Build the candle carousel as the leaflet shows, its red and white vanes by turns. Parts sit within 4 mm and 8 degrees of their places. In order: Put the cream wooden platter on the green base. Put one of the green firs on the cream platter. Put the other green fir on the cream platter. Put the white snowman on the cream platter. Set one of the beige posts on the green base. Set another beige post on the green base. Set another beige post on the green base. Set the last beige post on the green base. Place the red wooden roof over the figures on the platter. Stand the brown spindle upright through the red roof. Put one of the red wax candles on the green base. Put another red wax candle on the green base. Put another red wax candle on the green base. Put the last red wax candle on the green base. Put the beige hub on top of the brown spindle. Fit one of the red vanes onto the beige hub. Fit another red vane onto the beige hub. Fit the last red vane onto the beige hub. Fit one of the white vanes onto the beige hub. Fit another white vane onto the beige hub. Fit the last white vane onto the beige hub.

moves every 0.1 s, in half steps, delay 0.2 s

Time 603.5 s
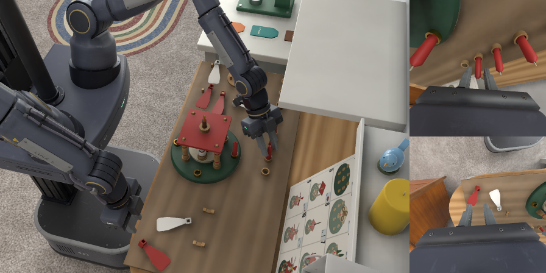C554 R449741361513599497525500597026e387626374 L539763428527588462581500558020e481664497

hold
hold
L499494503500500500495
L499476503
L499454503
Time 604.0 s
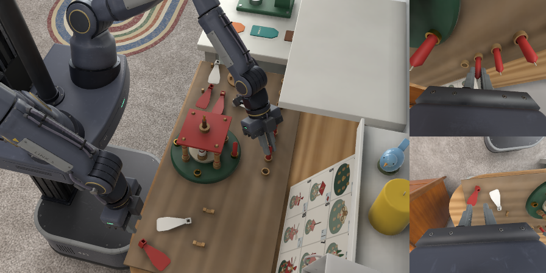C554 R449741361513599497525500597026e387626374 L539763428527588462581500558013e481664497

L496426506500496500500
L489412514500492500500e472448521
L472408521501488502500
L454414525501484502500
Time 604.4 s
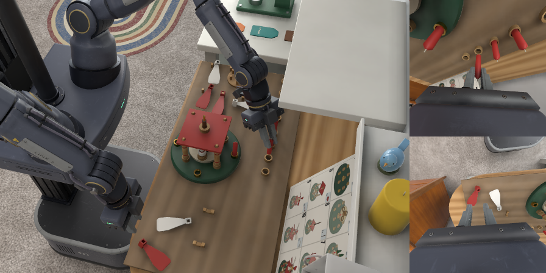C554 R449741361513599497525500597026e387626374 L538750429529588463580500560014e477656500

L441420525501482502500
L430424526501480502500
L423432525501480502500
L422440523503480501500
